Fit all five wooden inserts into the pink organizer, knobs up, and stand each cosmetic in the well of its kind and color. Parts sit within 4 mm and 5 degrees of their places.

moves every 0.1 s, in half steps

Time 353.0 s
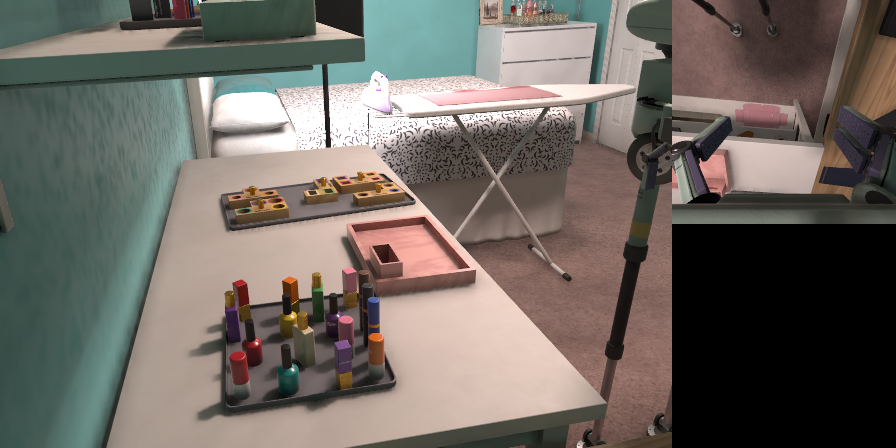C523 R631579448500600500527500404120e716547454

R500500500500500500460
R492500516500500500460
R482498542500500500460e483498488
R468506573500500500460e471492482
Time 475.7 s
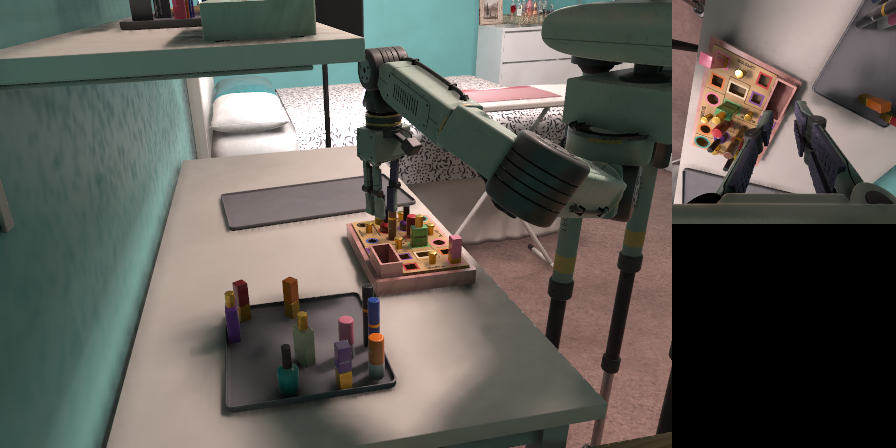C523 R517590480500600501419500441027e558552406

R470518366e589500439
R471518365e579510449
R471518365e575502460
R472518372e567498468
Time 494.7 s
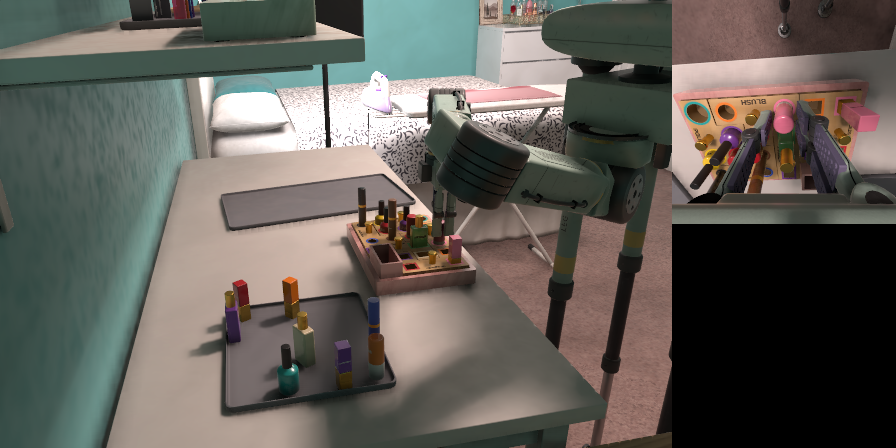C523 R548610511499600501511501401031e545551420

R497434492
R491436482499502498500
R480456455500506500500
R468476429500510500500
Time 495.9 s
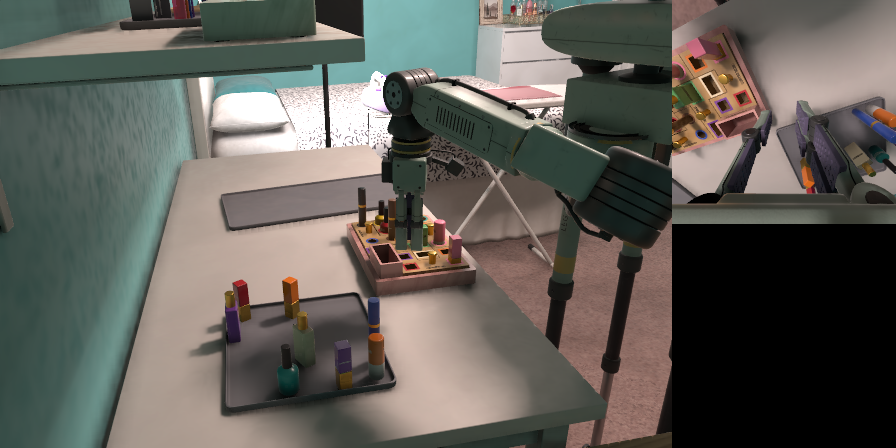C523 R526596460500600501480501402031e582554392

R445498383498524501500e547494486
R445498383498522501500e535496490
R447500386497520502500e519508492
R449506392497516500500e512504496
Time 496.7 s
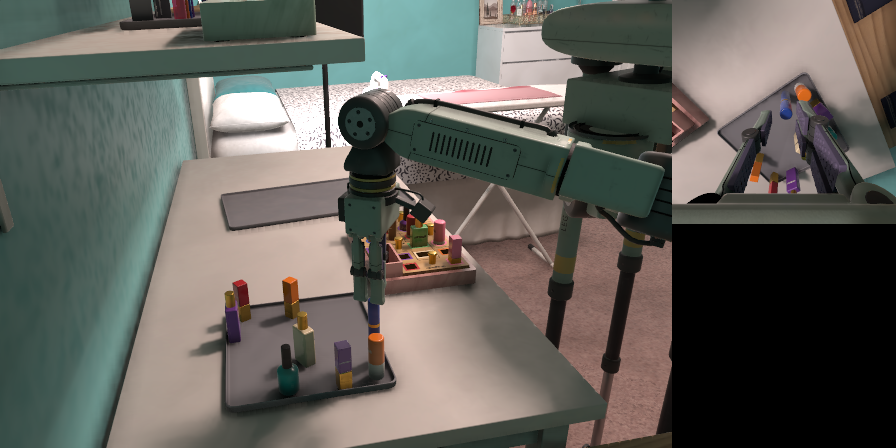C523 R509597423500600500460500408031e591554389

hold
hold
R500522500500500500500
R500546500
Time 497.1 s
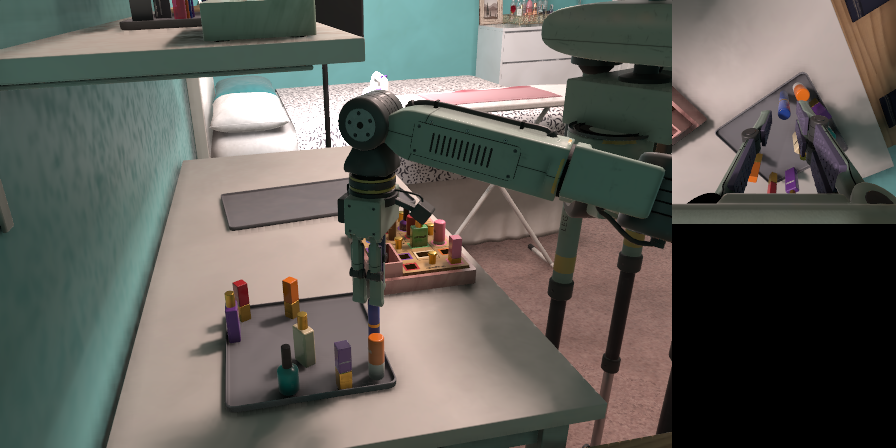C523 R509598423500600500460500408031e591555389

R500552500
R500540500e502514496
R500522500
hold
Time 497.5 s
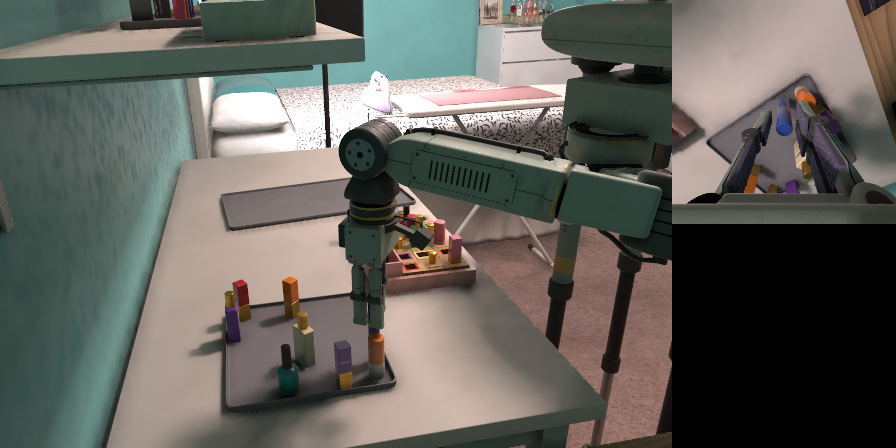C523 R509607423500600500460500408031e591559388

hold
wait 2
R500500500500500500478
hold
hold
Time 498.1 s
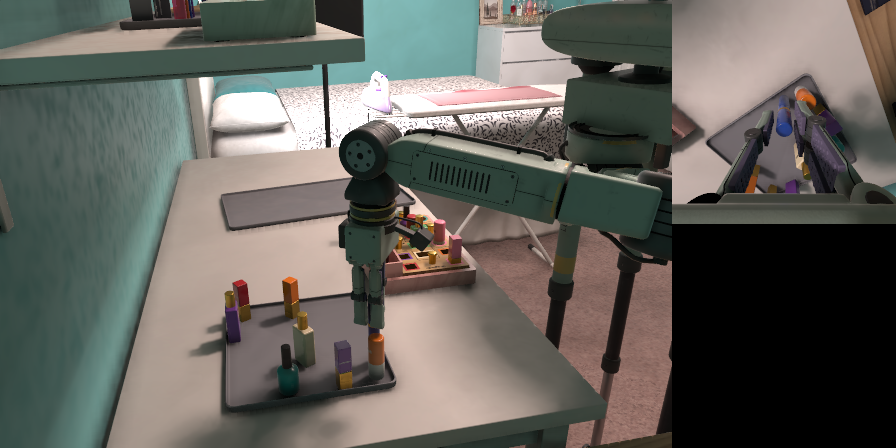C523 R509607423500600500460500408023e591559388

hold
hold
hold
hold
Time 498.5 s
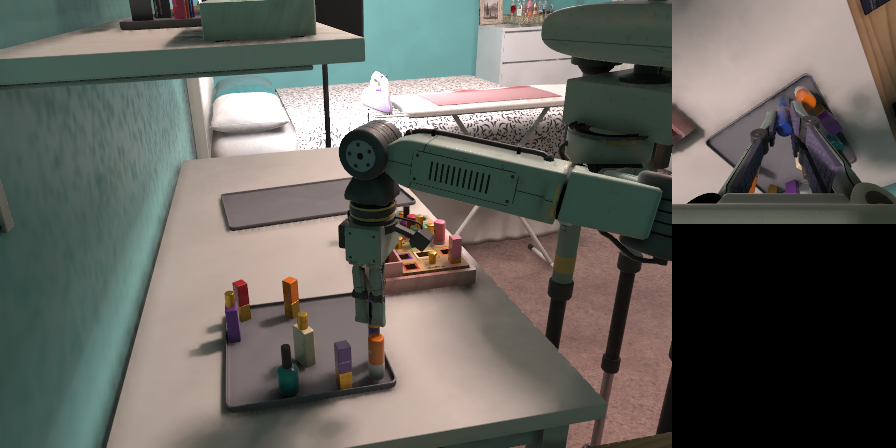C523 R509607423500600500460500408016e591559388

hold
hold
hold
R500472503
R500448510
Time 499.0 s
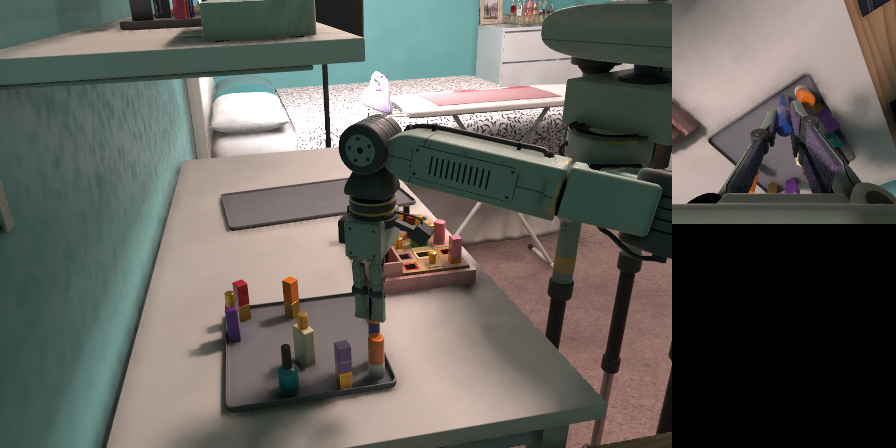C523 R509603423500600500460500408016e591558388

R501446534
R503460563500502500500e477470516
R506472596500506500500e464466523
R508476618500506500500e452470527
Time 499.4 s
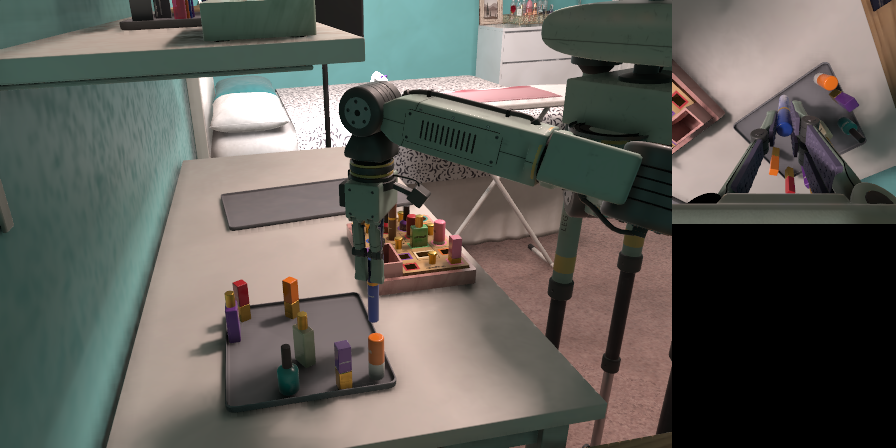C523 R509595438500600499458499409016e587552391

R508478631502508499500e440470534
R509478635502508499500e435468540
R509478635502508499500e433466547
R509478635502508499500e426474555
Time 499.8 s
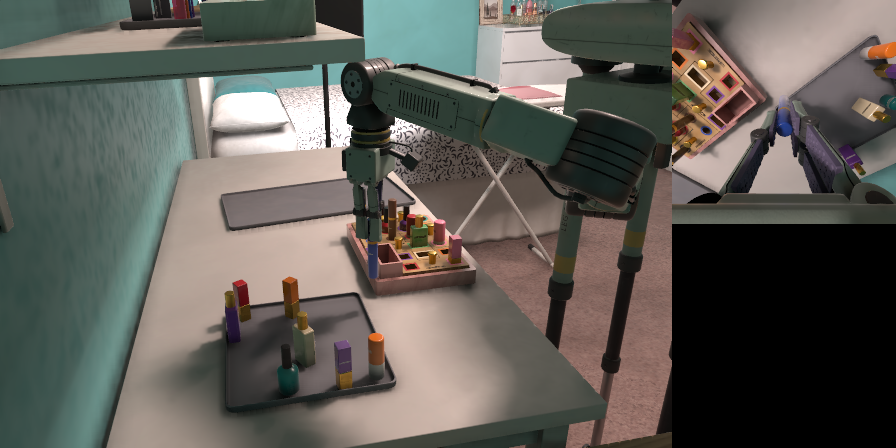C523 R511591466500600499453499412016e573545400

R508484631502510499500e415500556
R507488633501510502500e412502563
R507492636501508502500
R508498631500508500500e416506578
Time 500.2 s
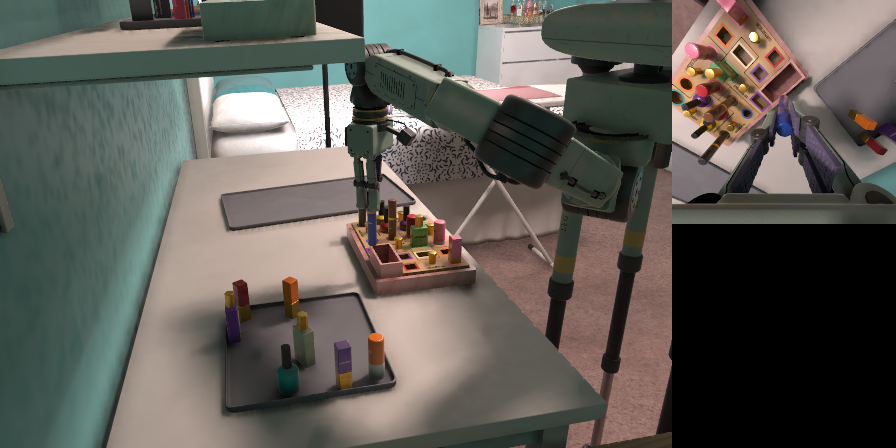C523 R512588494500600499447499415015e556543413

R506518619502506499500e419524575
R504538600503504500500e439520565
R506544579
R505538555501502502500
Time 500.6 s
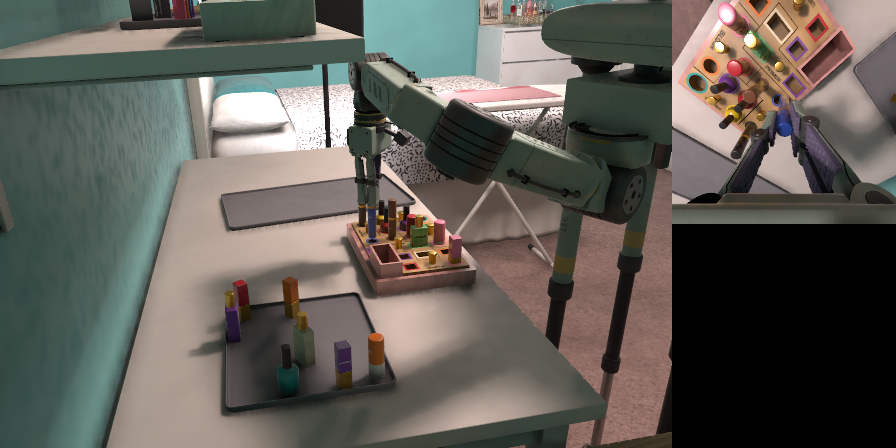C523 R513595514500600499445499417015e542546428

R501522527
hold
hold
hold
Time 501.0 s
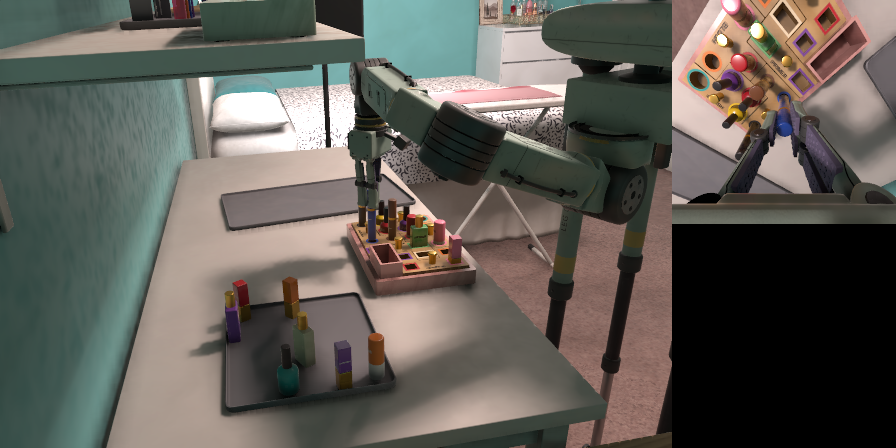C523 R513597516500600500444500417015e540547430

hold
hold
hold
hold
R499500498
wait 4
R500502500
R502506499
R503510500
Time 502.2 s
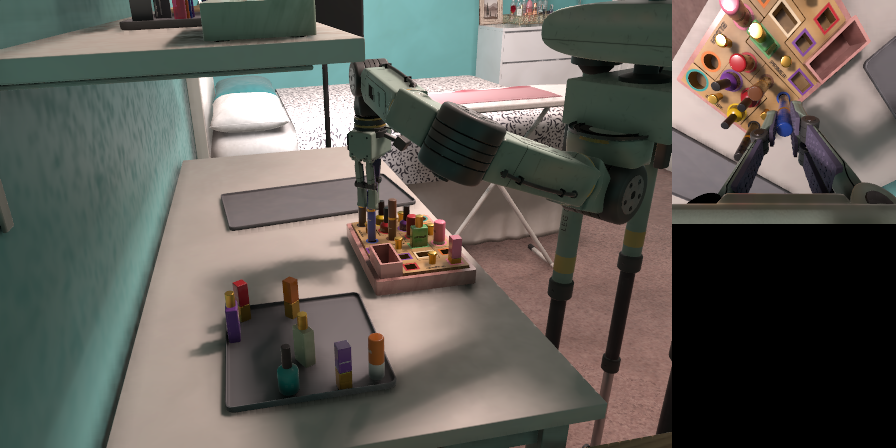C523 R513598515500600500444500417015e540547430

R500510500
R500512500
R500512500
R500512500
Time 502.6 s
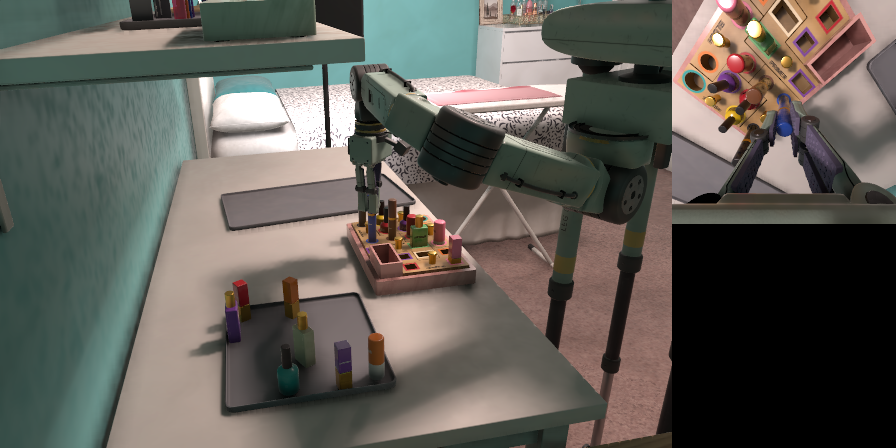C523 R513600516500600500444500417015e539548430

R500512500
R500512500
R500512500
R500512500
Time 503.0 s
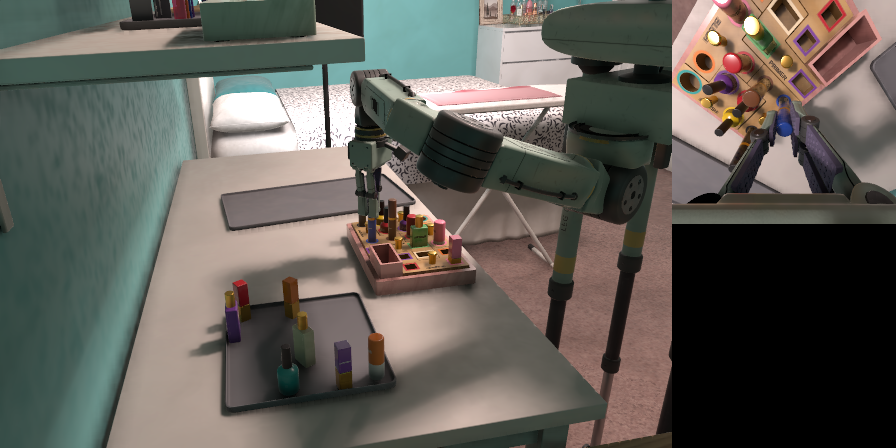C523 R513603516500600500444500417015e539550429

R500510500
hold
hold
R500502500500500500513
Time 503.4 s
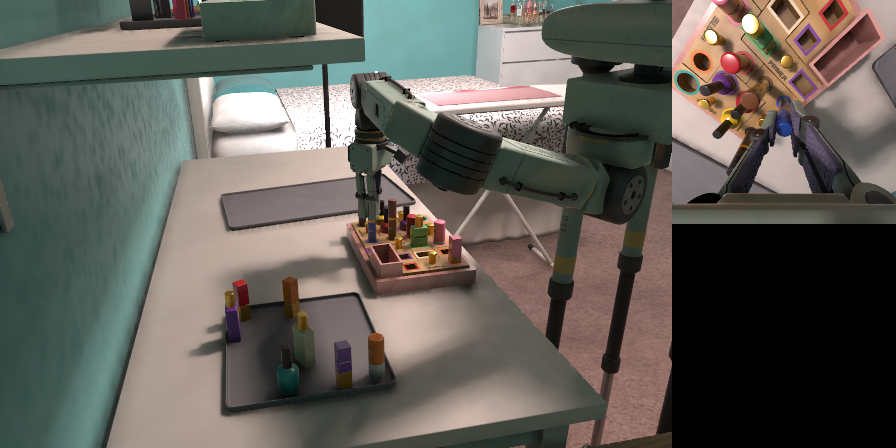C523 R513604516500600500444500417015e539550429

hold
hold
hold
hold
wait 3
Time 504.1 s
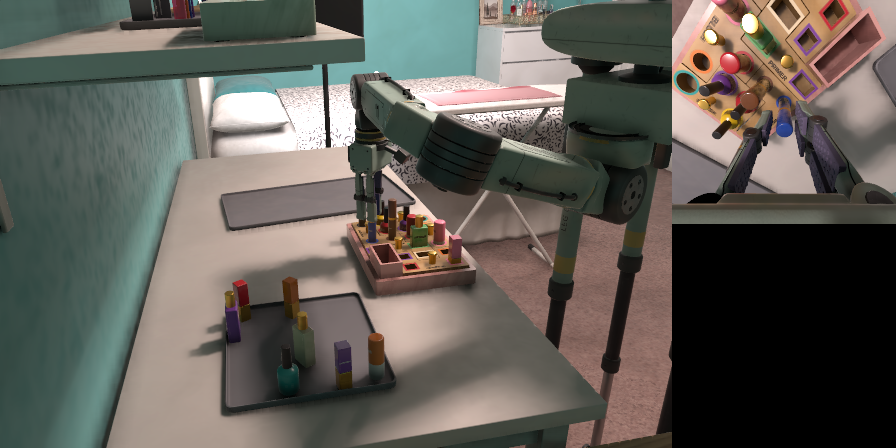C523 R513604516500600500444500417029e539550429

R500474500e505484504
R500446500e509472505
R499426498e512466506
R495426494e512470506
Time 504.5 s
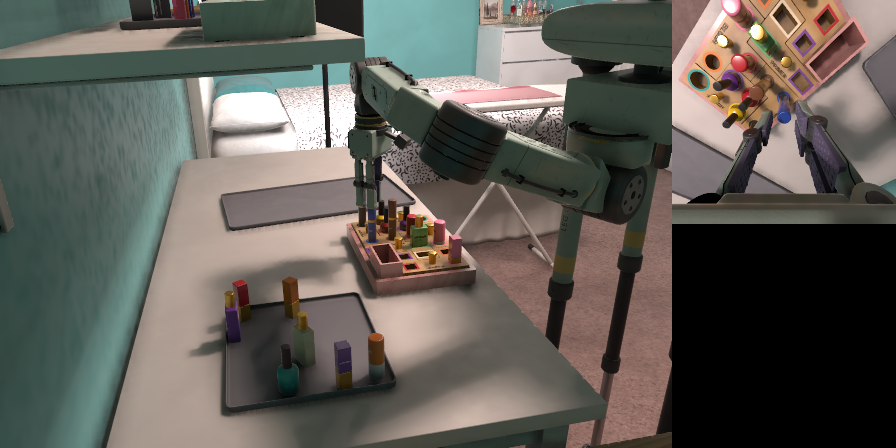C523 R513595515500600500444500417029e540546430

R485448481e512482496
R476476466e511498481
R460504442500502500500e513516465
R446524420500504500500e517528454
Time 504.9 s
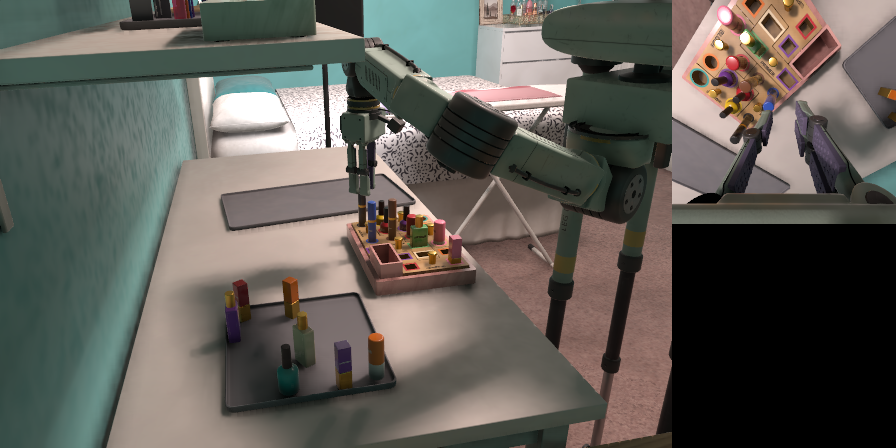C523 R509588509500600500444500417029e543544427

R436534408e519536450
R432534403500504500500e519538452
R434534405500504500500e517536459
R432536403500504500500e516532465
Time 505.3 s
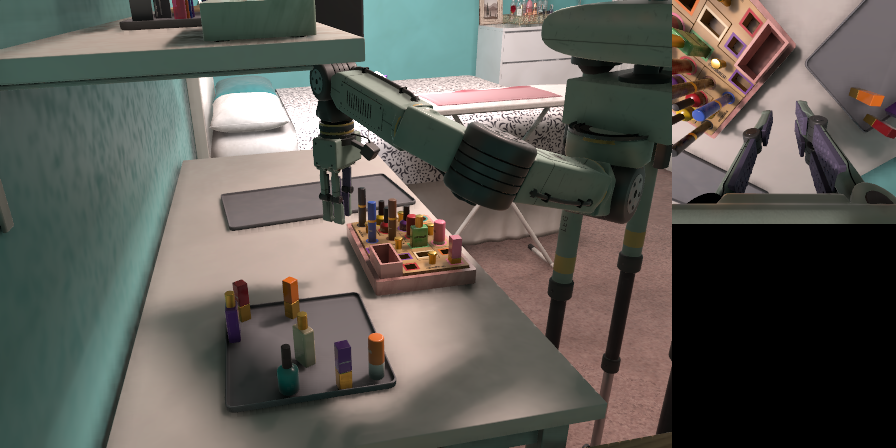C523 R495595489500600501442501419029e547552417

R431536402498504501500e515532468
R431536402498504501500e512528476
R435534406498504501500e508526481
R439532411498504501500e505524486
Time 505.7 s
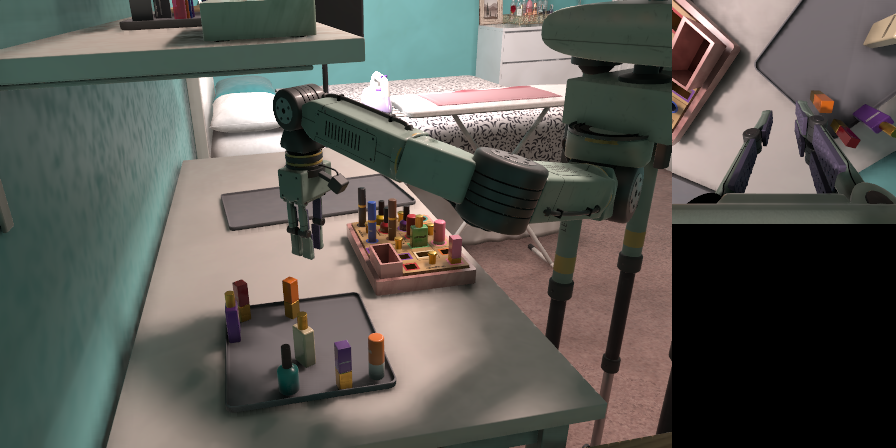C523 R481602468501600501439501421029e549559412

R452524431e502514493
R467518455
R483508478
R495502494
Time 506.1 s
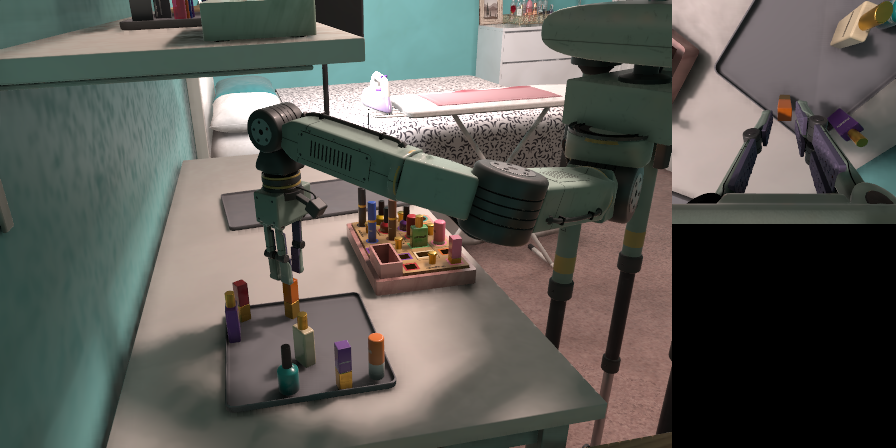C523 R474606457501600500438501421029e550561411

hold
hold
hold
hold
R498518501
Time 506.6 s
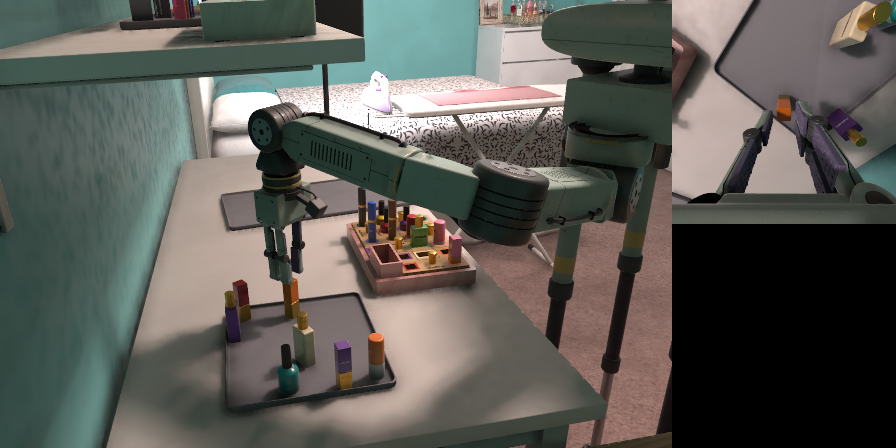C523 R474606457500600500438500421029e550561410

R498536501500502500500
R500542500
R502530499
R500516500
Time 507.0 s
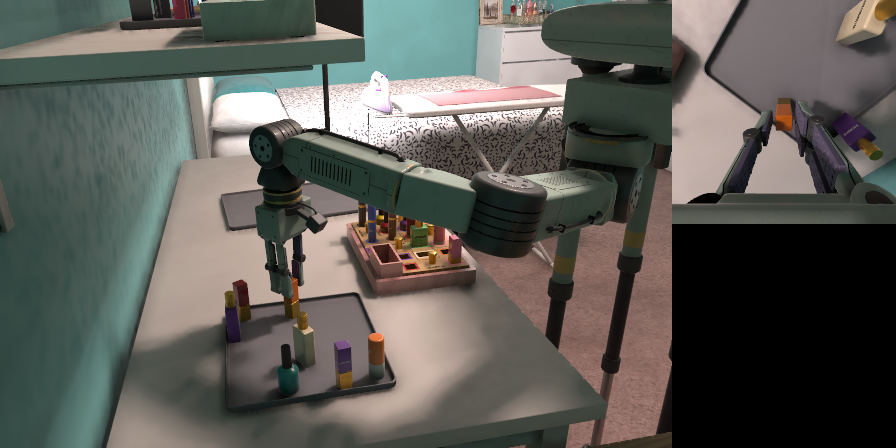C523 R474613457500600500438500422029e549565409

hold
hold
hold
R500500500500500500481
hold
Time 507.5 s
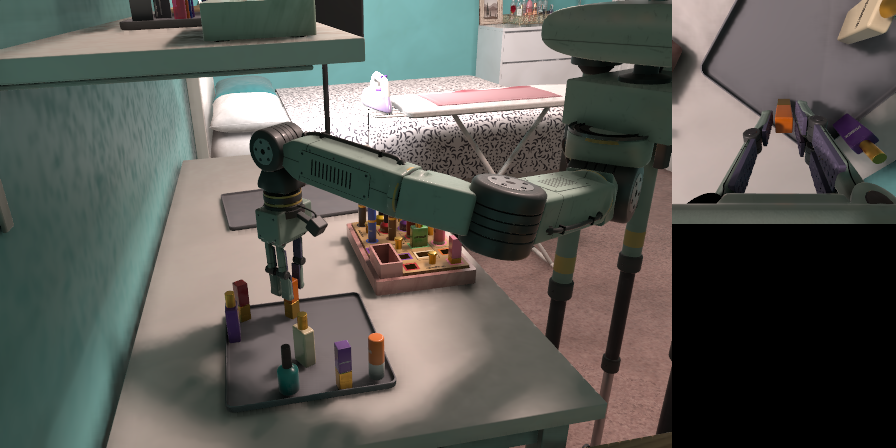C523 R474614457500600500438500422026e549566409

hold
hold
hold
hold
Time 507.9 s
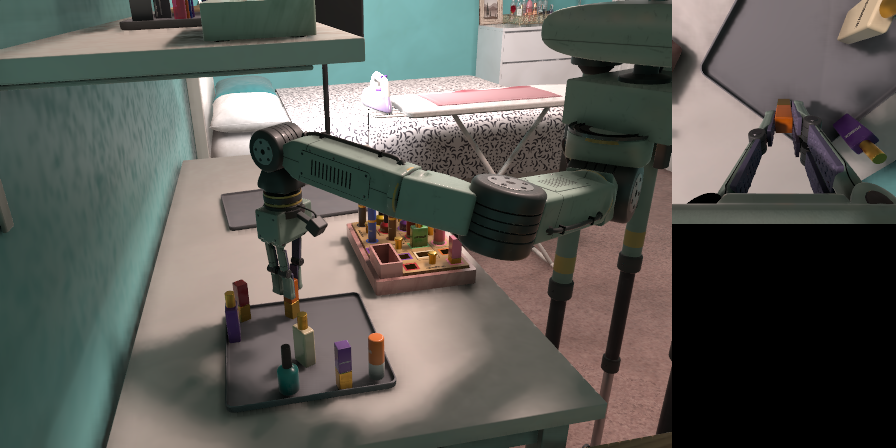C523 R474614457500600500438500422019e549566409

hold
hold
hold
hold
R503474500
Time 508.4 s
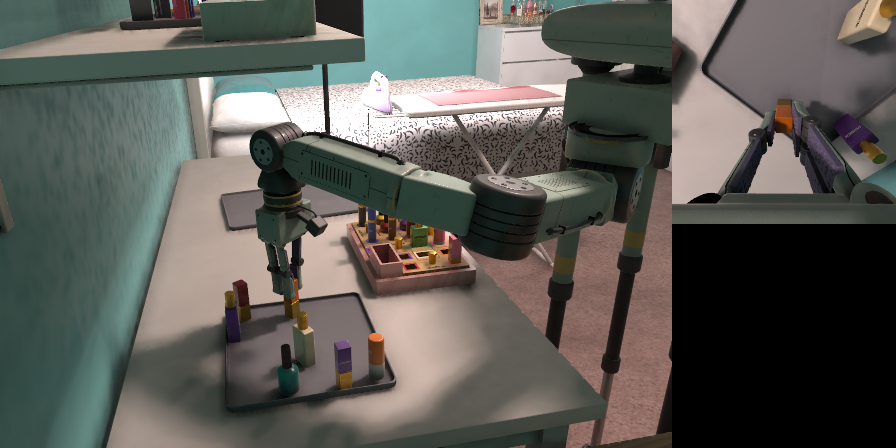C523 R474614457500600500438500422019e549566409

R508450504e507468502
R529444515500504500500
R554458527500508500500
R582466543500516500500
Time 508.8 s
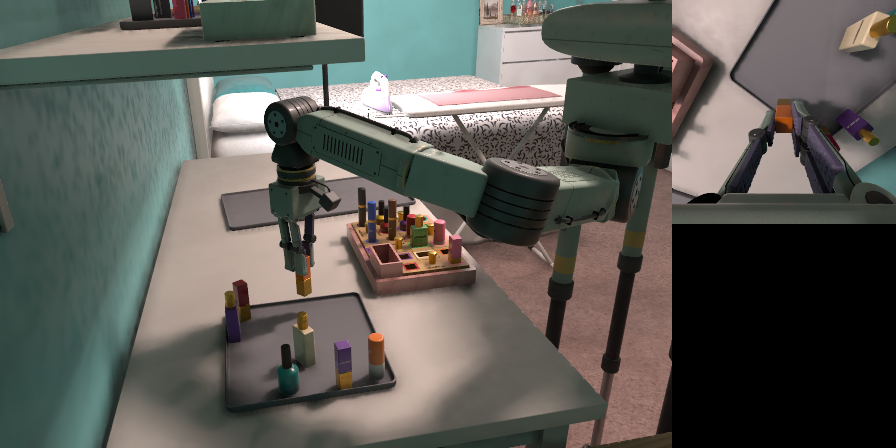C523 R482604461499600500435499424019e552560408

R600470554502524499500e530482480
R613472561500532497500e530484480
R613472561500536497500e522488486
R612476560500538497500e515490491
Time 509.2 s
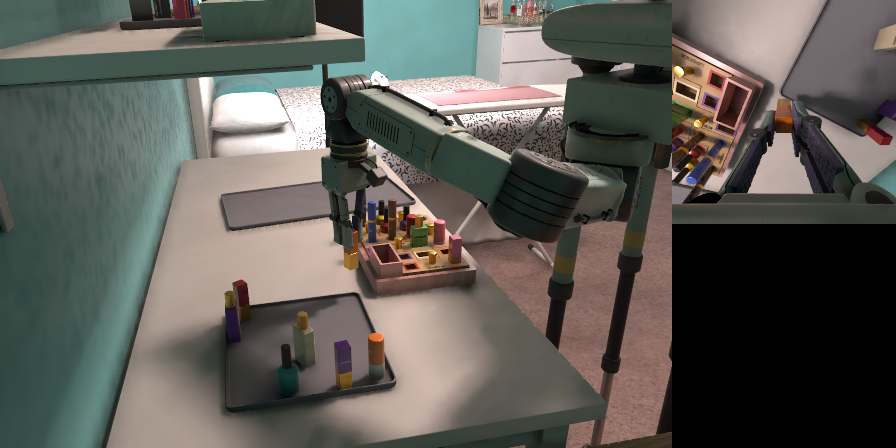C523 R504598474499600500419499441019e558557404

R616480562500538497500e509492495
R616486562500538497500e503492500
R613492561500538497500e495492506
R612494560500536497500e490488513
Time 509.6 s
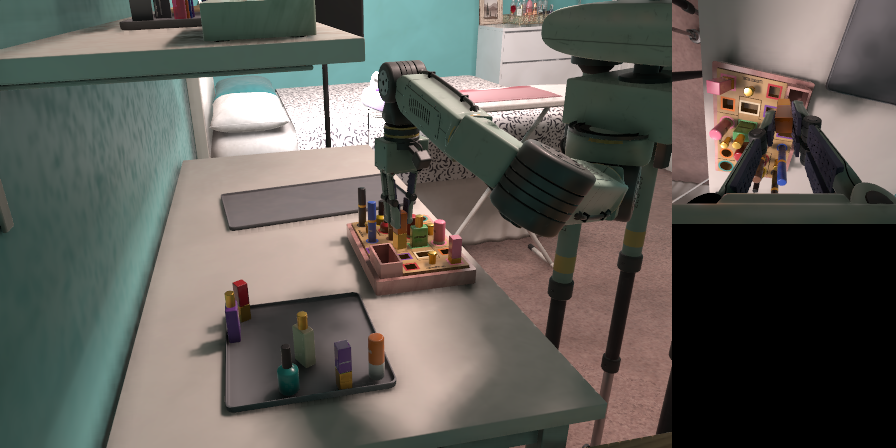C523 R528595487499600499406499465019e559555404

R609498559500532497500
R596518552500524497500
R580540544503518498500
R557546531503512498500
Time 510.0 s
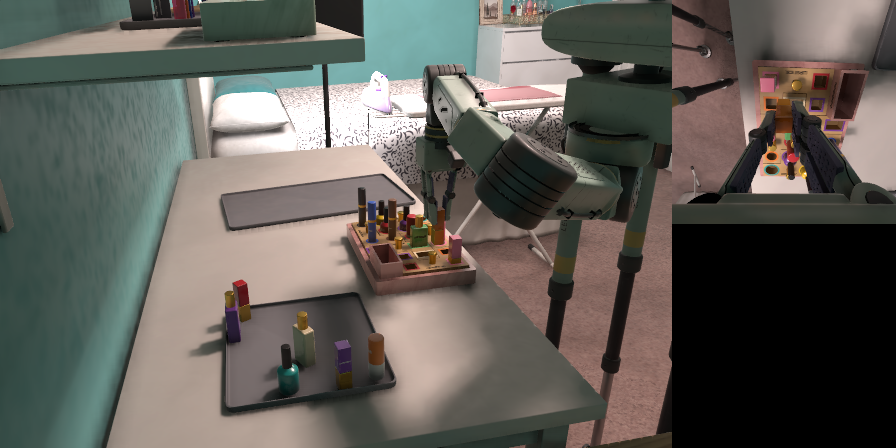C523 R547600497499600500402499481019e555554408

R541538524e486504511
R523522513e493498508
R509508505502502499500
hold
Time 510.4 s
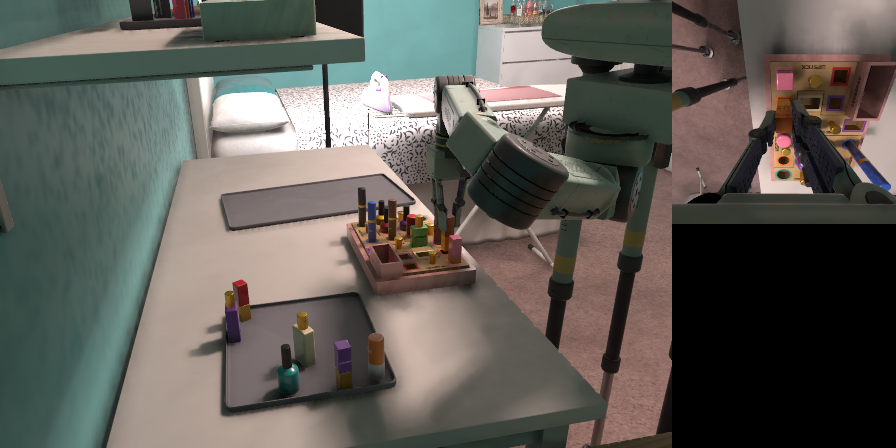C523 R551604499500600500402500483019e553554410

hold
hold
R498502501
R498506501
R500508500500498500500
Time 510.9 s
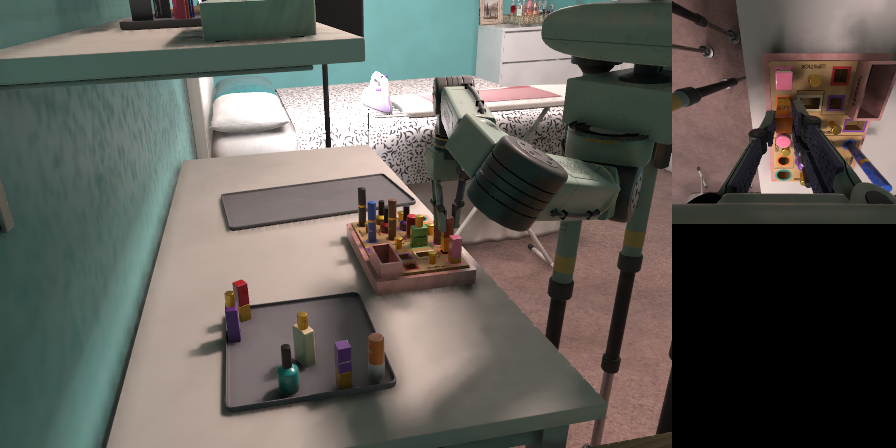C523 R550605499500600500402500482019e553555410

R500510500
R500512500
R500512500
R500510500
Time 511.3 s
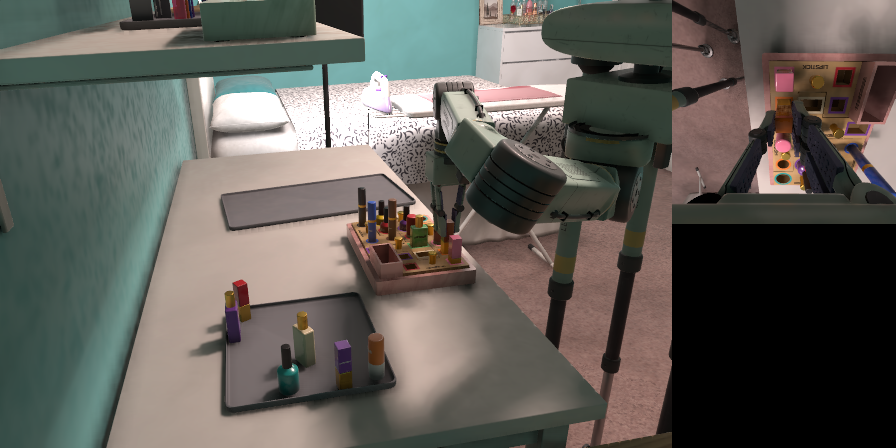C523 R550607499500600501402500482019e553556409

R500512500
R500512500
R500512500
R500510500
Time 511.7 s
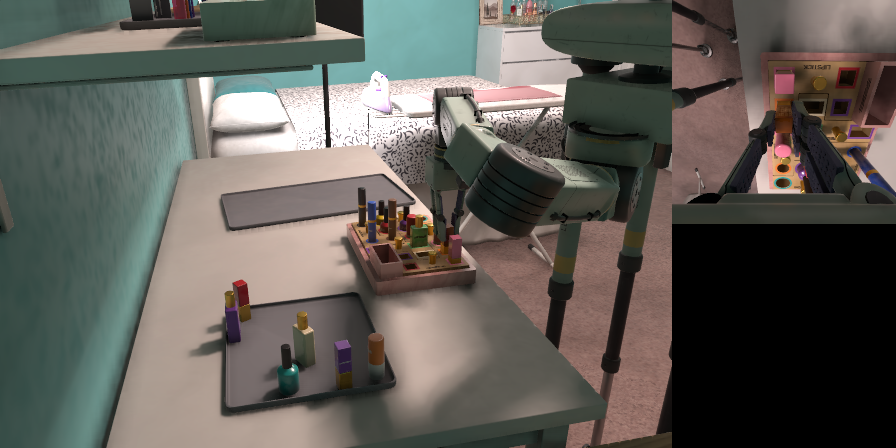C523 R550610499500600500402500482019e552557409

R500512500
R500508500
hold
R500500500
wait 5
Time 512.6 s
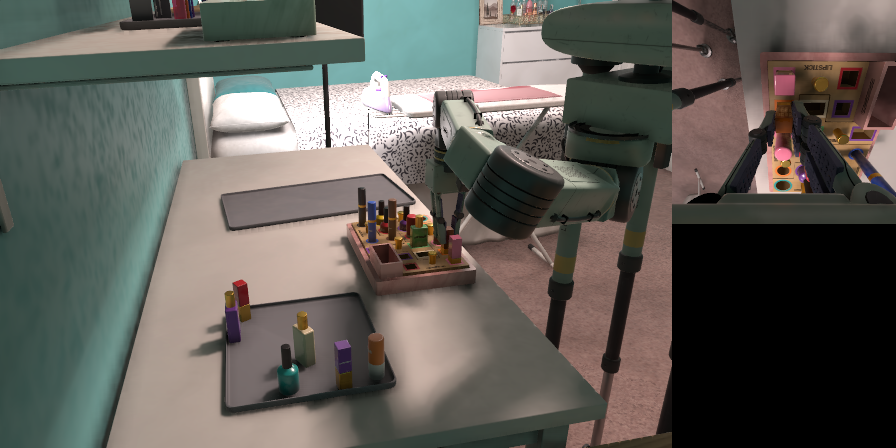C523 R550611499500600500402500482019e552558409

R500500500500500500510
R500500500500500500508
hold
hold
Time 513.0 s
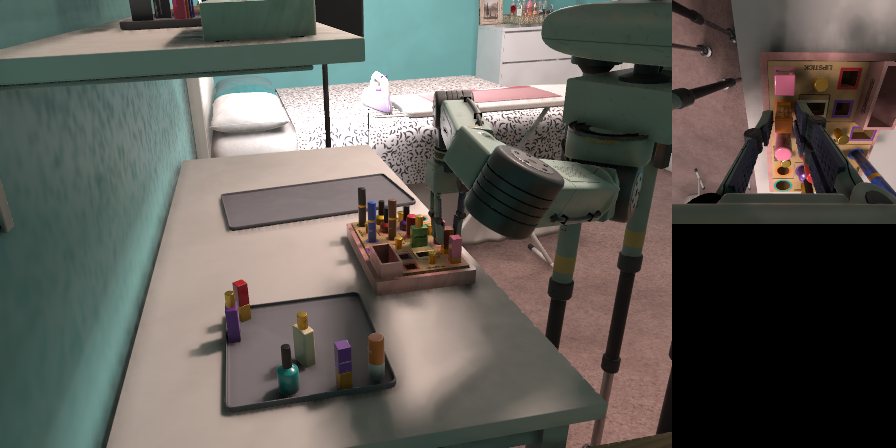C523 R550611499500600500402500482027e552558409

hold
hold
R500470500
R499442498498500501500
R495430494
